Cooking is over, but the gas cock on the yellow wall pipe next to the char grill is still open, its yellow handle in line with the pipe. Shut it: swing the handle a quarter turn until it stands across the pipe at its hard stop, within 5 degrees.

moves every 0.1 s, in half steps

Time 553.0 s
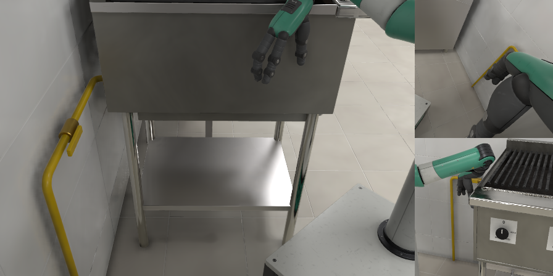C536 R547606469500600500425500434119t521486652i530630654m506630655

hold
R485508488500504500500
R461522472499508502500
R441536458499510504500
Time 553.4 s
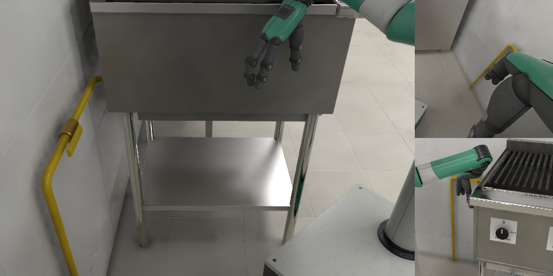C536 R541609465499600500423499437119t521486652i530630654m506630655

R428542451499514504500
R422546449498516506500
R420548449497516508500
R420548449497516508500
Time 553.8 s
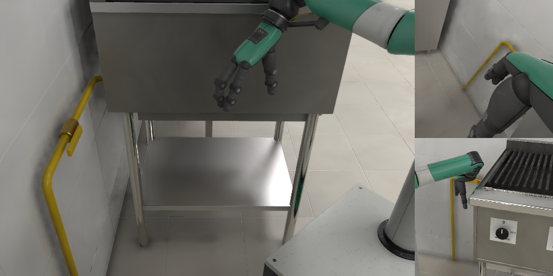C536 R524620454497600498416497446119t521486652i530630654m506630655

R422548451498516506500
R421550453500516506500
R420552455499516508500
R420552457497516508500
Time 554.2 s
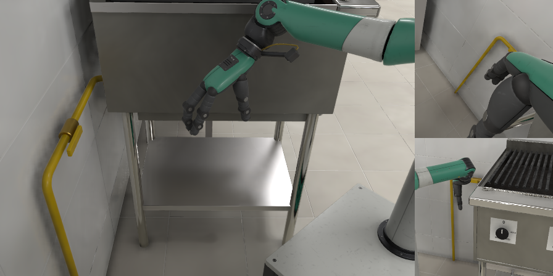C536 R506631444495600498410494457119t521486652i530630654m506630655

R419552459497516508500
R418552461497516508500
R418554463497516508500
R420556463499516508500
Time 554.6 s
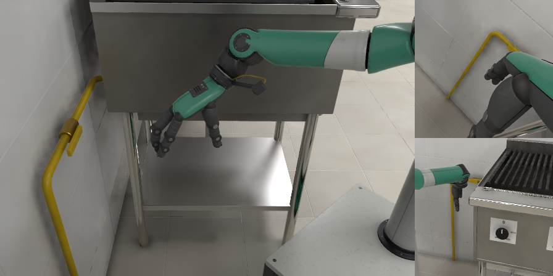C536 R490642437492600497406491467119t521486652i530630654m506630655

R421556464499516508500
R418556467498516506500
R418556469498516506500
R429550473498514506500
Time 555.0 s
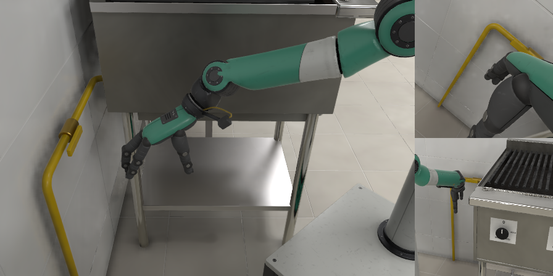C536 R470656428488599497403487479119t521486652i530630654m506630655

R443540480500510506500
R464524487501506504500
R485508495499504502500
hold
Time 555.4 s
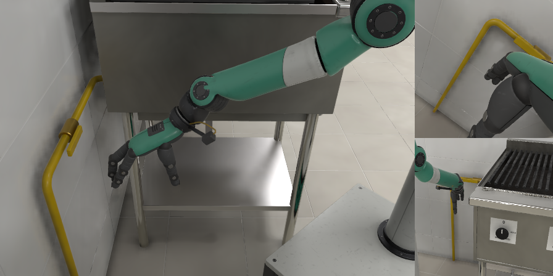C536 R464660426486599498402486484119t521486652i530630654m506630655

hold
hold
Rt507504502i501504498m500501500
Rt536526503i505518492m500514498
Rt566566489i511537477m501537489
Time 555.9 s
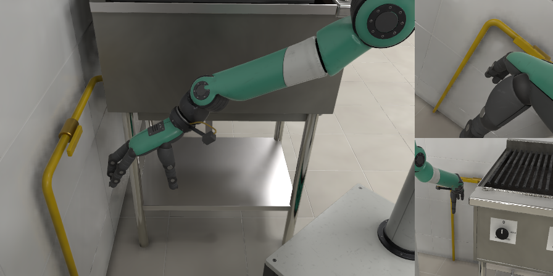C536 R464660426486599498402485484119t532492654i531635651m506634654

Rt562600463i514542469m502550478
Rt532595454i511527476m502545472
Rm501526478
Rt495525484i503509488m501513486
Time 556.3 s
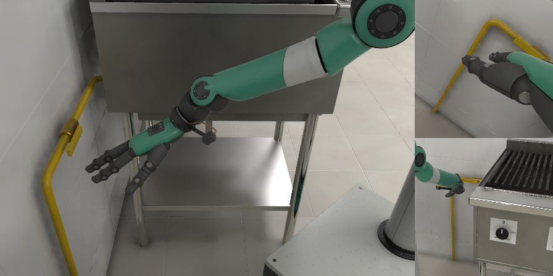C536 R464660426485599498402485484059t593602611i545672625m508690625

Rt494509495
Rt497504497
R490496499500500506500t498503498i501505493
R475490498497500516500
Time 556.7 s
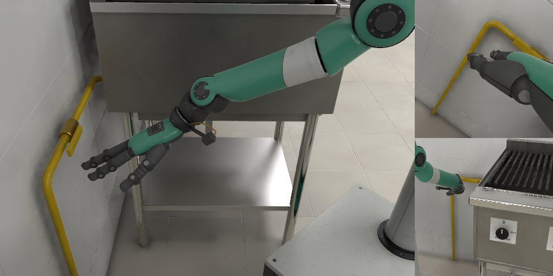C536 R462660426482598497403482484058t589607607i546677620m508694620

R466486499496500522500
R468488501498500516500
R470488502
R477484498498500506500
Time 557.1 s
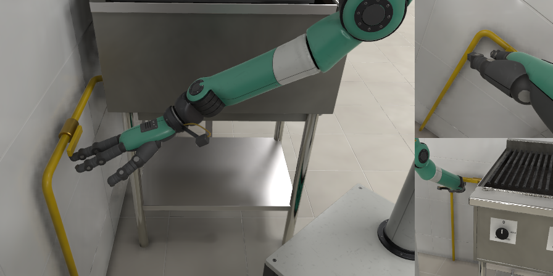C536 R455657426472596496405472484057t589608607i546677619m508693622

R487480495497500509500
R491474497497500514500
R487466500497500520500m500505493
R485464505498500523500m500507490
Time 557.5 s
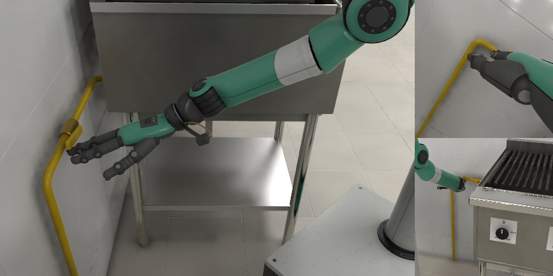C536 R453653426463593494408463485055t589608607i546677619m508688628

R485462512498500523500m500509488
R488456521498500518500m499510486
R491452531498500512500m498511484
R494452540m497509485
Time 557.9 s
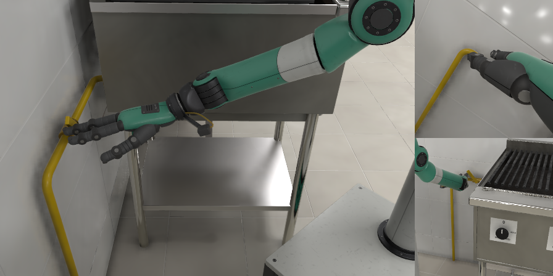C536 R450645430455589493412455484056t589608607i546677619m511691624

R496456547m496509485
R498466554m494509484
R500478555m493509484
R500486549m493508485
